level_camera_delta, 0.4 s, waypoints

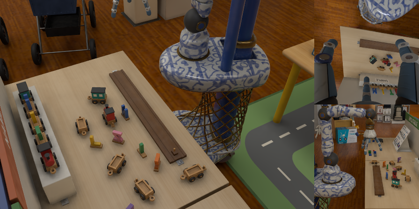R -109 632 1224, 0 100 0, 13 0 -99, 142, tips 0 -82 147, 71 41 147, -71 41 147. Base. Camera 1796, 0 70 72, 100 0 0

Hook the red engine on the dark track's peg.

R497510487500491500486t500512500i490494500m510494500
